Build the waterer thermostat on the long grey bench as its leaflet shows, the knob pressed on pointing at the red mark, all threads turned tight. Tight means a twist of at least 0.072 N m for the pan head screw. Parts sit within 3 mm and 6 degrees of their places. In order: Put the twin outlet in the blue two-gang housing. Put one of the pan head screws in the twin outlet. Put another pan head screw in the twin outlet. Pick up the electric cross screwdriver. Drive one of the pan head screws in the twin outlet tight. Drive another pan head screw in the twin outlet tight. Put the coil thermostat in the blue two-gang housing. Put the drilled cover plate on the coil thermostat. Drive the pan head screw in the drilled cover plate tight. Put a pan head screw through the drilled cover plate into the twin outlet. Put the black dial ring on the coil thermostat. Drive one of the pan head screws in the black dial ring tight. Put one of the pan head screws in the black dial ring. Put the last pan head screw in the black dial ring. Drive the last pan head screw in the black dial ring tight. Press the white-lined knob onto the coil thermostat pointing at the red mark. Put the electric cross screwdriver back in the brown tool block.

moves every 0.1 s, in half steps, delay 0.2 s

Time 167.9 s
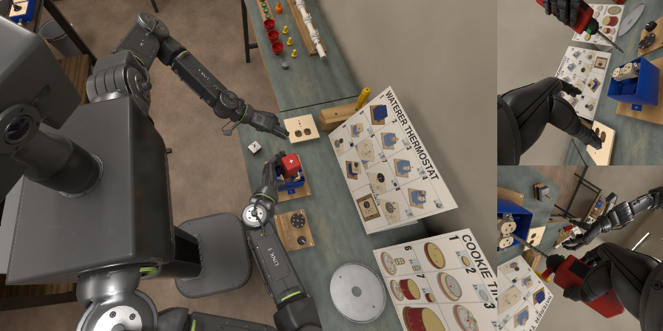C566 R522675327584525548450501587036t516510605i518559606m503557606r490557602l477576591e519636218 L514696367544589515418533547080t513510603i520414605m505410605r492466555l482467550e423628411

R489516513
R496510501 L497498495
hold
hold
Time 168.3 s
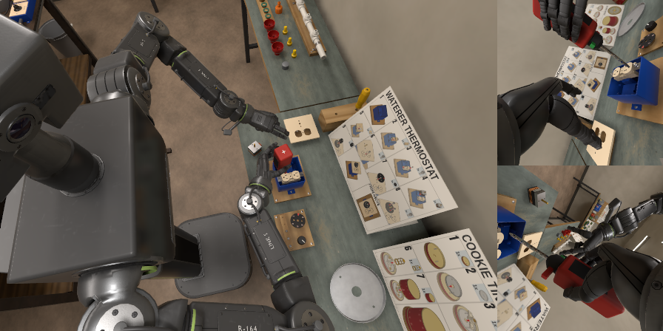C566 R519679334583525550448501585036t516510605i518559606m503557606r490557602l477576591e519640226 L514696368544589515418533547080t513510603i520414605m505410605r492466555l482467550e423628411

hold
R497498497
R497498497
hold
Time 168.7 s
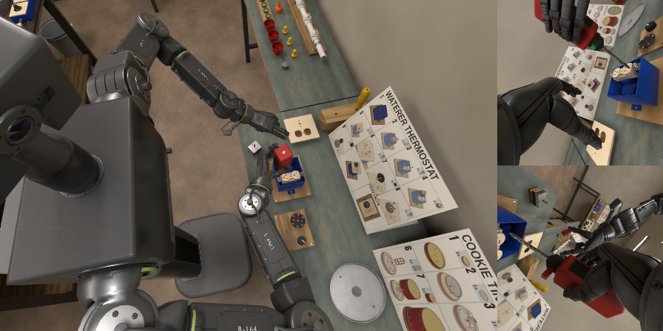C566 R519679335583525550448501585036t516510605i518559606m503557606r490557602l477576591e518641227 L514696367544589515418533547080t513510603i520414605m505410605r492466555l482467550e423628411

hold
hold
hold
R499496496
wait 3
R499498497496500501500
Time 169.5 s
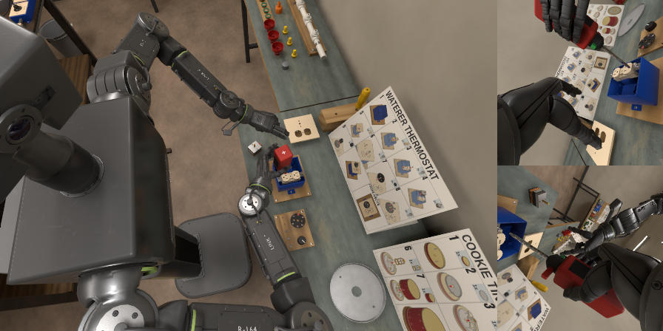C566 R519679334582525551448501585036t516510605i518559606m503557606r490557602l477576591e518641226 L514696367544589515418533547080t513510603i520414605m505410605r492466555l482467550e423628411

R498500499491500501500
R498500499487500500500
R498500499487500500500
R498498499487500500500
hold
